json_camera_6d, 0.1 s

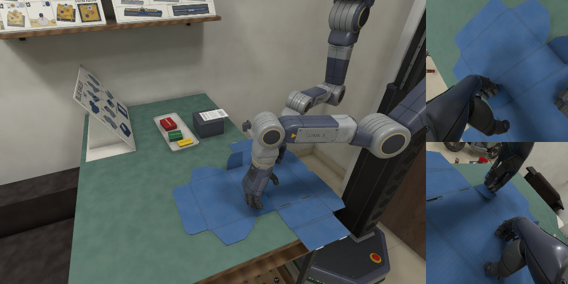R 216 83 869, 2 82 58, -81 36 -47, 60, tips 15 10 125, 21 85 126, 4 84 125, -12 85 122, -28 87 109. L 160 147 723, 57 53 63, 74 -67 -11, 61, tips 15 -9 124, 21 -85 125, 4 -85 126, -12 -85 122, -27 -87 109. Base. Camera 1387, -2 -82 -57
{"right": {"position": [0.216, 0.083, 0.869], "rotation": [0.591, 0.454, -0.667, -0.806, 0.356, -0.472], "gripper": 0.060, "thumb": [0.015, 0.010, 0.125], "index": [0.021, 0.085, 0.126], "middle": [0.004, 0.084, 0.125], "ring": [-0.012, 0.085, 0.122], "little": [-0.028, 0.087, 0.109]}, "left": {"position": [0.160, 0.147, 0.723], "rotation": [-0.365, -0.526, 0.768, 0.735, -0.669, -0.109], "gripper": 0.061, "thumb": [0.015, -0.009, 0.124], "index": [0.021, -0.085, 0.125], "middle": [0.004, -0.085, 0.126], "ring": [-0.012, -0.085, 0.122], "little": [-0.027, -0.087, 0.109]}, "base": [0.000, 0.000, 0.000]}

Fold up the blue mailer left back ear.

{"right": {"position": [0.219, 0.088, 0.875], "rotation": [0.592, 0.453, -0.666, -0.804, 0.382, -0.454], "gripper": 0.059, "thumb": [0.015, 0.010, 0.125], "index": [0.021, 0.084, 0.126], "middle": [0.004, 0.085, 0.126], "ring": [-0.012, 0.085, 0.122], "little": [-0.028, 0.087, 0.109]}, "left": {"position": [0.159, 0.147, 0.723], "rotation": [-0.365, -0.526, 0.768, 0.735, -0.669, -0.109], "gripper": 0.061, "thumb": [0.015, -0.009, 0.124], "index": [0.021, -0.086, 0.125], "middle": [0.004, -0.085, 0.126], "ring": [-0.012, -0.085, 0.122], "little": [-0.027, -0.087, 0.109]}, "base": [0.000, 0.000, 0.000]}
